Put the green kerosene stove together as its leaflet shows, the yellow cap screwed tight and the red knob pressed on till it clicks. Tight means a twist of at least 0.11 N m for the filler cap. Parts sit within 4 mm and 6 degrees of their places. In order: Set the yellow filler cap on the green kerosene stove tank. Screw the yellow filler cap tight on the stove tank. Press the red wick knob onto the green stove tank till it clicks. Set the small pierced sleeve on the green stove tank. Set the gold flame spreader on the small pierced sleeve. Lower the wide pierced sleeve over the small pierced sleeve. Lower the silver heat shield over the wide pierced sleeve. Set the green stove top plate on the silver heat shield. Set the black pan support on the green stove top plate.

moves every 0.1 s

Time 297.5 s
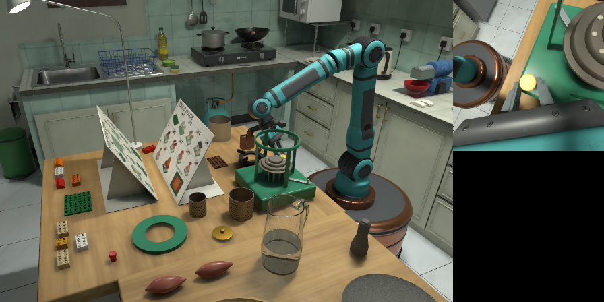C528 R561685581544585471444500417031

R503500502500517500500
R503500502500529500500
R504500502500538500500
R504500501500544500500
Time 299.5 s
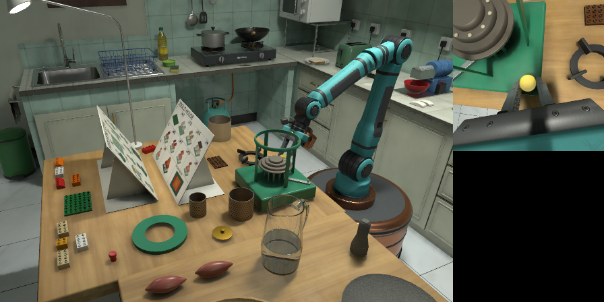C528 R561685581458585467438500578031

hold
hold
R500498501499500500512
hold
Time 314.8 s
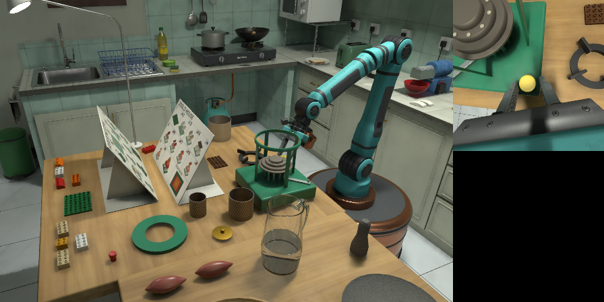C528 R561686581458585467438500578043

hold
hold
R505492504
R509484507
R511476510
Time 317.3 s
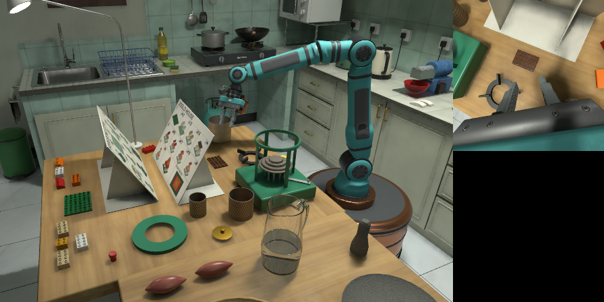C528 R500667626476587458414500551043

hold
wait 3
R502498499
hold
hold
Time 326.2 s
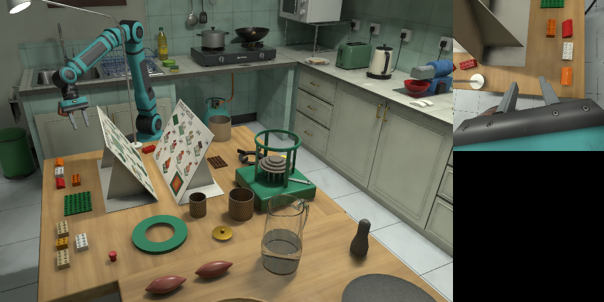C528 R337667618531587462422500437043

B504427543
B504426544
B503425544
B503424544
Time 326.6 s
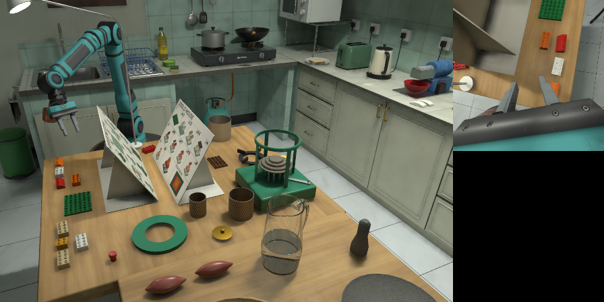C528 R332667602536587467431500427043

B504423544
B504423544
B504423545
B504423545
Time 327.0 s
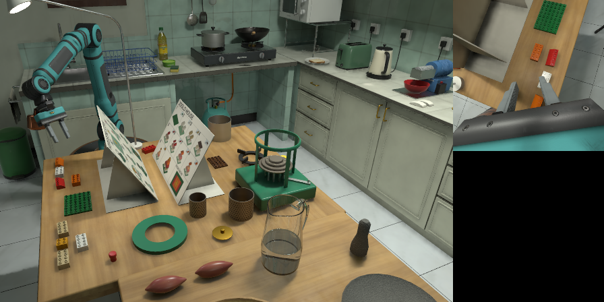C528 R328667586540587472442500419043

B504423545
B503424544
B503425544
B503425543
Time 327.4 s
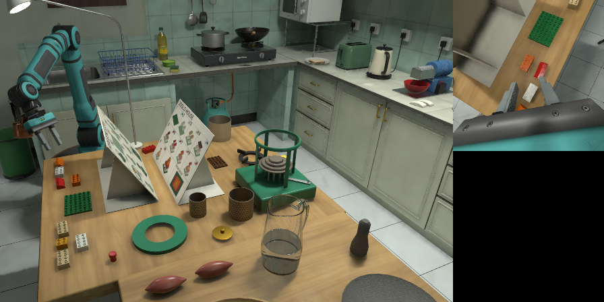C528 R327667570543587477453500412043

B504426543
B504427542
B503428542
B503430541
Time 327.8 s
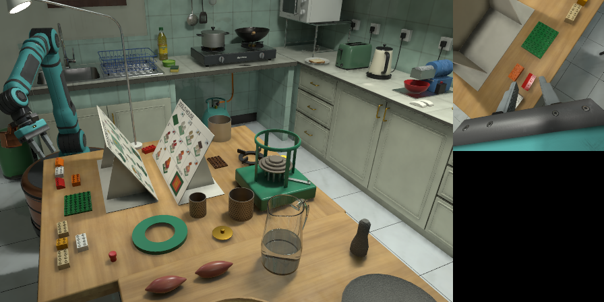C528 R328667554546587483465500407043

B503432540
B503433539
B503435538
B503437536
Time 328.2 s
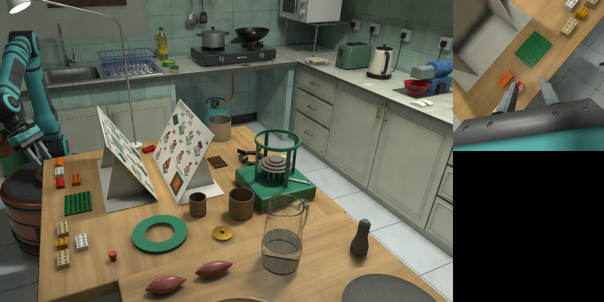C528 R330667541547587488474500403043

B502440535
B502442534
B502445532
B502447530
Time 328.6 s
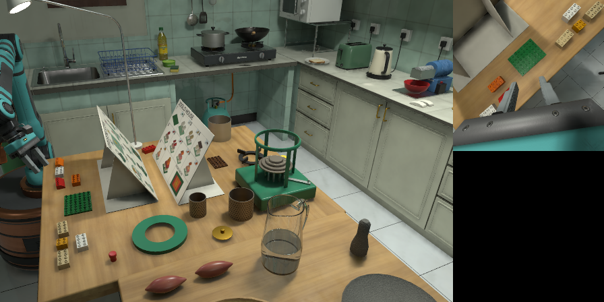C528 R334667528548587493485500401043

B502450529
B502453528
B501456526
B501459524
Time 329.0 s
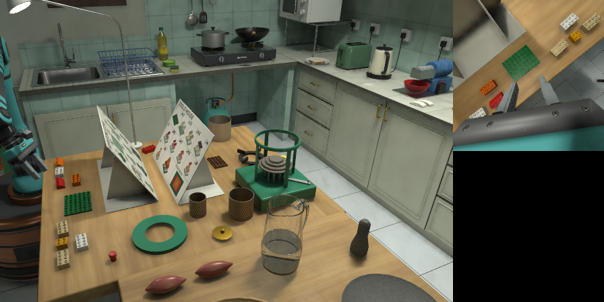C528 R338667519549587497494500400043

B501462522
B501466520
B501469518
B501472516
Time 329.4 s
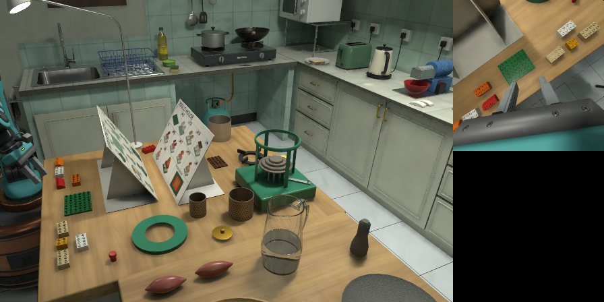C528 R341667512549587500499500400043

B500476514
B500480512
B500483510
B500487507
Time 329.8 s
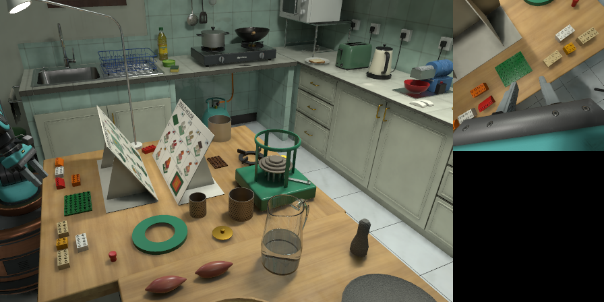C528 R343667509549587502503500400043

B500491505
B500494503
hold
hold
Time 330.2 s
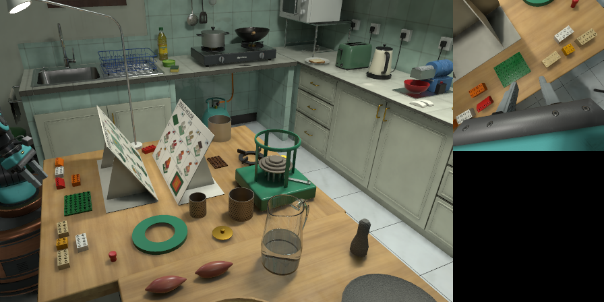C528 R343667507549587502504500400043

hold
R507498493500499500505
R516498484500498500500
R529499472500495500500
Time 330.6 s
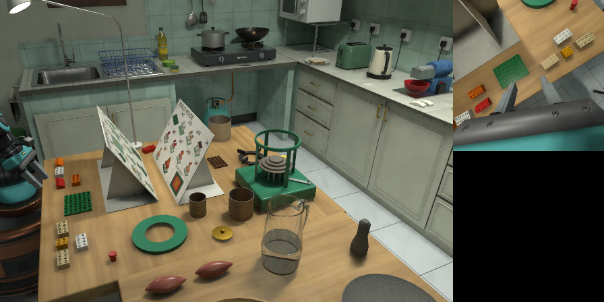C528 R346667504549587503505500400048

R540498462499491501500
R548498453499485501500
R554497447499480501500
R556498444500476500500
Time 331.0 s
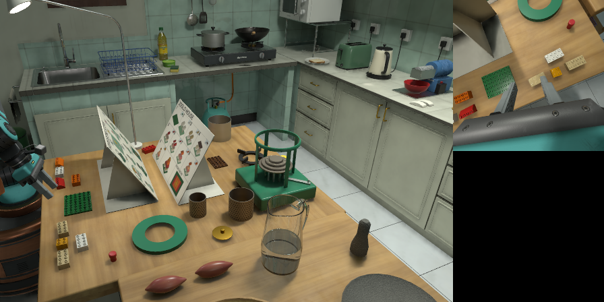C528 R359667491547588509518500402048

R557499443500474500500
R555501444500475500500
R554503446499475500500
R551506450499477500500
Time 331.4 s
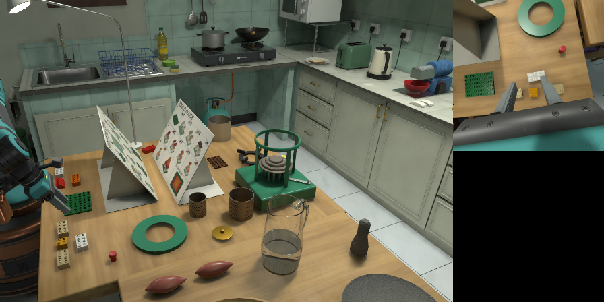C528 R379667471541589523548500412048

R548509454499478500500
R545512458499480500500
R542516464500482500500
R540519469500484500500
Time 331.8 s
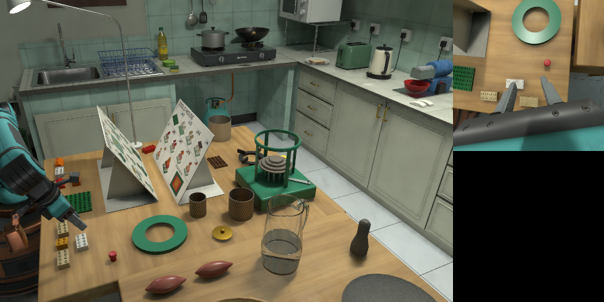C528 R394672457534589530566500425048

R538522474500486500500
R535526478500489500500
R530527484500492499500
R523526491
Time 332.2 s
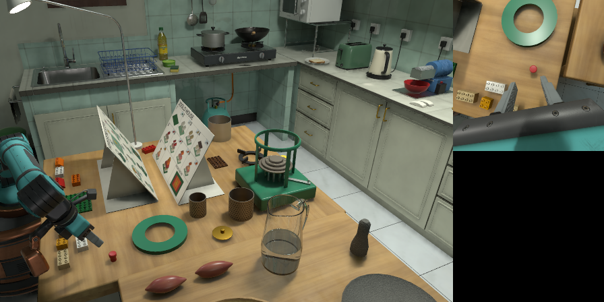C528 R405681449530589534575500434048

R516521497
R510515502500499500500
R506510503
R503506504
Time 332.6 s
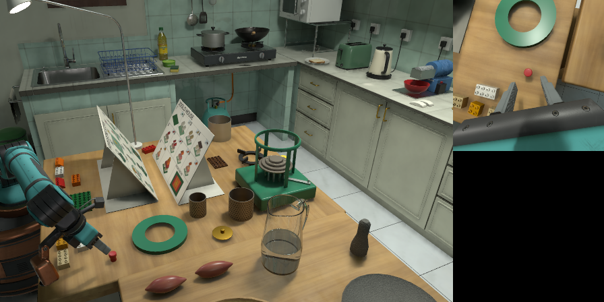C528 R409686449529589535576500435048

R501503503
hold
hold
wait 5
R498498502
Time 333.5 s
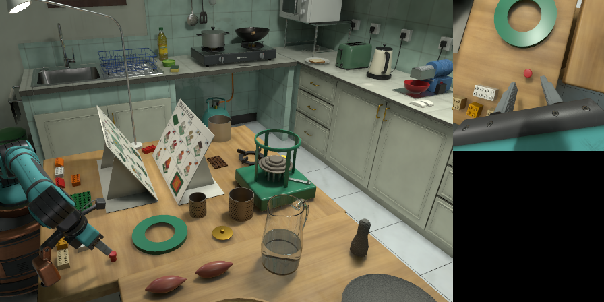C528 R409687449529589535576500435048

hold
hold
hold
hold
R501507505
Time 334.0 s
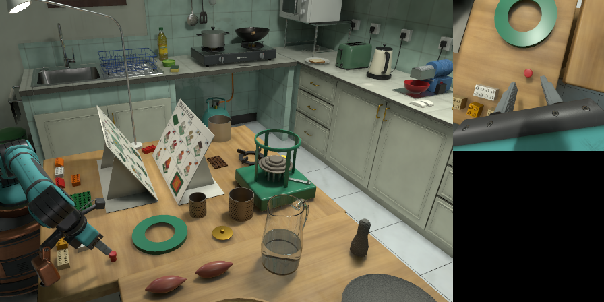C528 R409687449529589535576500435048

R503516508
R506525512
R507529513
R507527512
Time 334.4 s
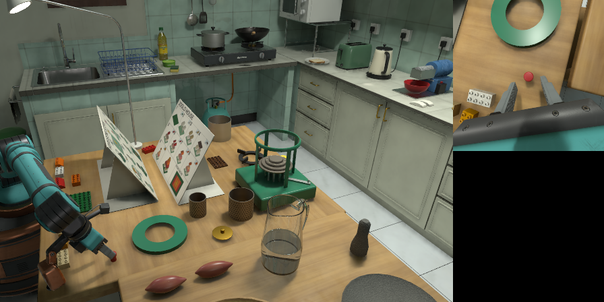C528 R411694452529589535576501435048

R506523510
R504514507
hold
hold
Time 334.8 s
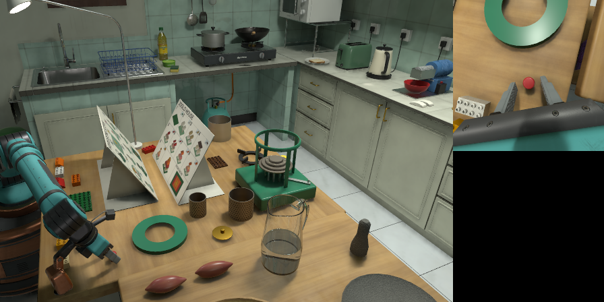C528 R413700454529589535576501435048

hold
hold
R500498501500500500460
R500498501500500500460
R499498501500500500460
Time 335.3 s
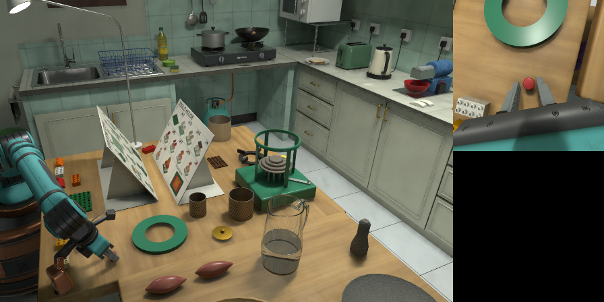C528 R413700454529589535576501435023

R499498501499500500477
hold
hold
hold
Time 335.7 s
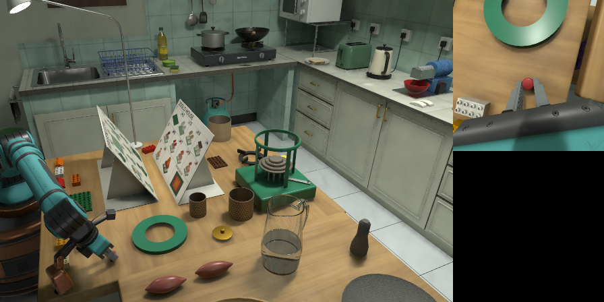C528 R413700454529589534576500435021

hold
R499489502
R499479502
R495471506
R489468511500498499500
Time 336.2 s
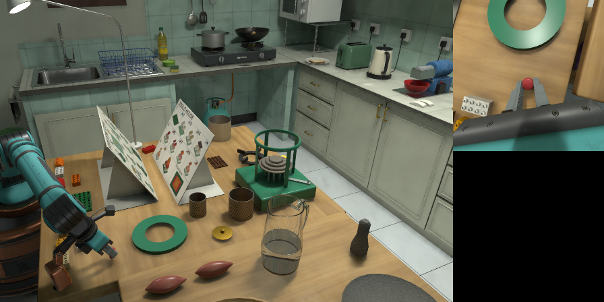C528 R413696455529589534576500435021

R478466520501494499500
R466465530500490500500
R454465539500482500500
R445467547500474500500
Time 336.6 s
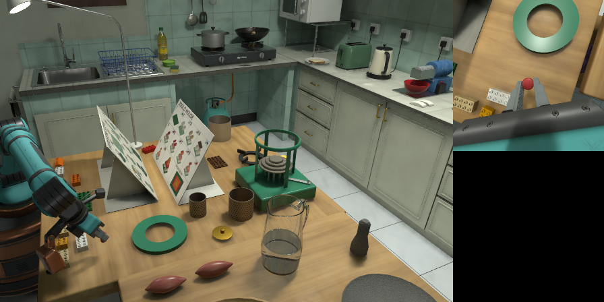C528 R406687461527589536580500440021

R438472551500464501500
R435477553500457501500
R433481553500451501500
R432484554500448501500
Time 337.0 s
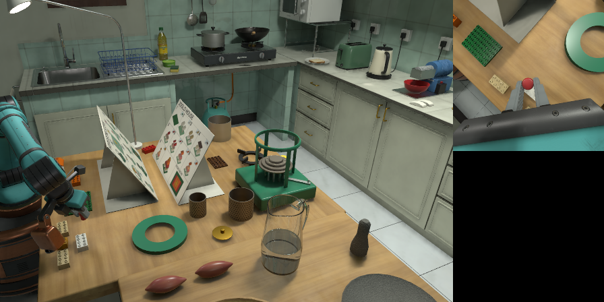C528 R384678479508589544598500482021

R432488553500447501500
R432490554500446501500
R432492554500446501500
R433493553500446501500
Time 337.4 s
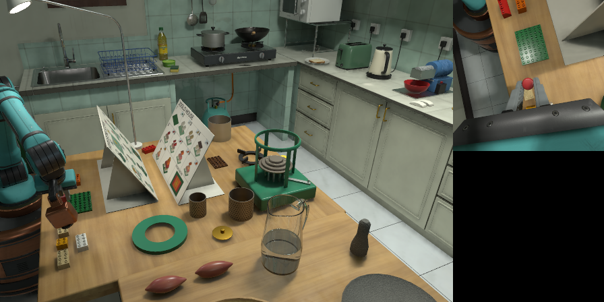C528 R362675496482589541591500541021

R434495553500446501500
R436496553500446501500
R437496553500446501500
R439496553500446500500
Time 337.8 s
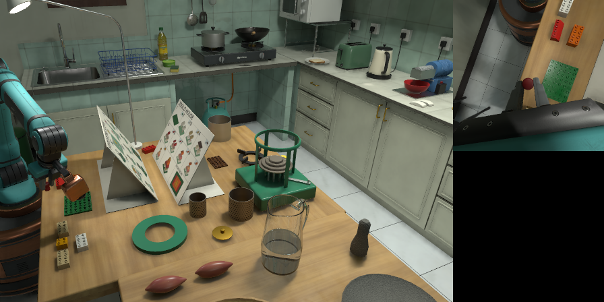C528 R341674513461589523552500585021

R441496554500447500500
R443496555500447500500
R444495555500447500500
R446495555500447500500
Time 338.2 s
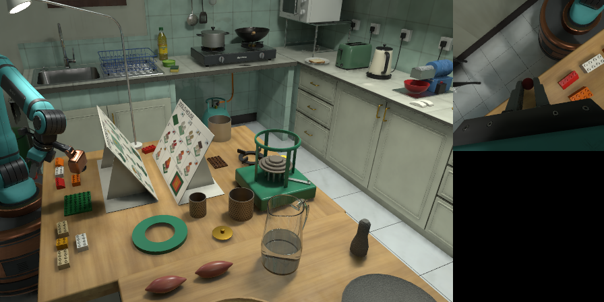C528 R323673530455589497495500600021

R448494555500448500500
R450494555500449500500
R452493555500451501500
R453493556500454500500
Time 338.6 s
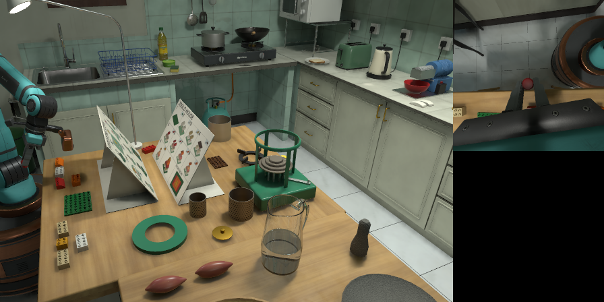C528 R306671548464589473441500581021

R452492557500461500500
R452492558501467500500
R453492554501476500500
R457493548501483500500
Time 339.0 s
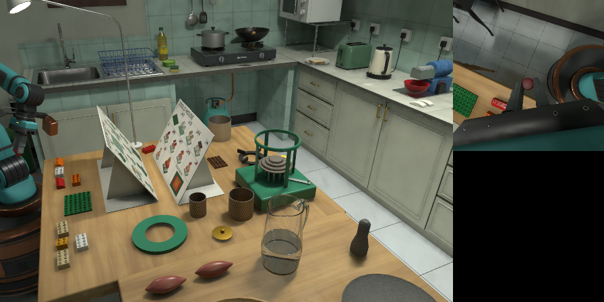C528 R291669566477589460414500551021

R464495539
R472496529500496500500
R483497518
R491498509
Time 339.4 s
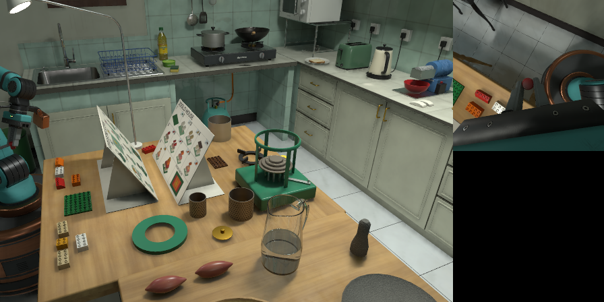C528 R281667577481589459410501543021

hold
hold
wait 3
R500500499
hold
